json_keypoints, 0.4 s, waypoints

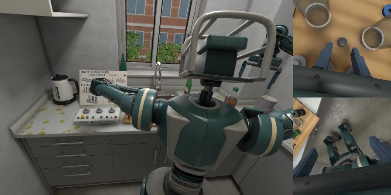R 281 -249 459, 0 0 -100, -47 -88 0, 110. L 482 322 64, 52 10 -85, 19 -98 1, 39. Base. Camera -428 116 686, 85 17 -50, 24 -97 7
{"right": {"points": [280.3, -249.1, 579.4, 311.4, -191.4, 459.7, 250.1, -306.0, 459.1]}, "left": {"points": [419.3, 309.8, 165.2, 487.7, 292.4, 63.7, 476.2, 350.7, 63.4]}, "base": [0.0, 0.0, 0.000]}

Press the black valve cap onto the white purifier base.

{"right": {"points": [280.0, -248.9, 579.4, 311.1, -191.2, 459.7, 249.8, -305.8, 459.0]}, "left": {"points": [424.2, 311.2, 158.8, 492.7, 293.7, 57.4, 481.2, 352.0, 57.0]}, "base": [-0.2, 0.1, 0.000]}
